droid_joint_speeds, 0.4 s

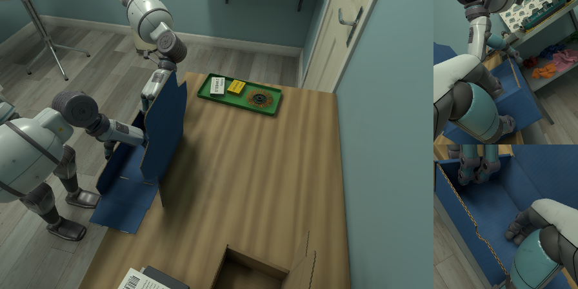R joints 66 38 -66 117 38 -81 41, 589 -46 834, -16 -13 -98, 88 43 -20, 91, tips 22 3 154, 29 114 154, 6 114 154. L joints 72 54 -73 98 122 -49 -76, 609 128 847, -1 -34 -94, 3 94 -34, 6, tips 22 -46 152, 30 -72 154, 6 -72 154. Torso joints 496. Base. Camera 972 -471 1529, -14 61 -78, 97 23 0

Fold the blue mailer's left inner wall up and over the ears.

[0.19, 0.10, 0.14, 0.19, 0.40, 0.04, -0.31, 0.43, 0.001, 0.006, -0.001, 0.001, -0.008, 0.000, 0.000, -0.012, 0.000, 0.00, 0.00, 0.00, 0.00, 0.00, 0.00, 0.00, 1.00, -0.003, 0.014, 0.005, 0.001, -0.008, 0.003, -0.001, -0.004, 0.002, 0.001, 0.000, 0.000, 0.000]
